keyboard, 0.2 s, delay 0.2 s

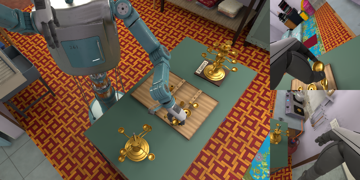R -331 484 579, 0 100 0, 15 0 -99, 96, tips 15 -12 123, 21 106 124, 4 106 125. L 143 905 387, -1 100 1, -89 -2 46, 16, tips 16 -24 124, 15 -67 125, 7 -45 63. Base. Camera 1939, -5 84 54, 100 7 0

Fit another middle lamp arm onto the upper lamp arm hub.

L> a38 r2 s35 l1 x15
